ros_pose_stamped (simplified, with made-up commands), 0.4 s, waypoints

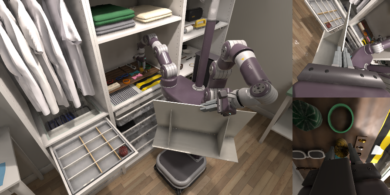R -73 -695 112, 0 0 -100, -26 97 0, 45. L 327 284 462, 23 -72 -65, -70 -59 40, 7. Base. Camera 843 556 959, -47 -62 -63, -78 63 -4
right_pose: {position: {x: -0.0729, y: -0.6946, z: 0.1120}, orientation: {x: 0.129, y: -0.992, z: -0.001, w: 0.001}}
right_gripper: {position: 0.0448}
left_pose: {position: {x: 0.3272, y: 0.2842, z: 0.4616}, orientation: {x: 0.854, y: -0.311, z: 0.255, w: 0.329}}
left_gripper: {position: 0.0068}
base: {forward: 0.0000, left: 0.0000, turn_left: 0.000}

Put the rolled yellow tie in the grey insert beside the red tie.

right_pose: {position: {x: -0.0726, y: -0.6952, z: 0.1225}, orientation: {x: 0.129, y: -0.992, z: 0.004, w: 0.001}}
right_gripper: {position: 0.0415}
left_pose: {position: {x: 0.3267, y: 0.2836, z: 0.4624}, orientation: {x: 0.854, y: -0.310, z: 0.255, w: 0.331}}
left_gripper: {position: 0.0000}
base: {forward: 0.0000, left: 0.0001, turn_left: 0.000}
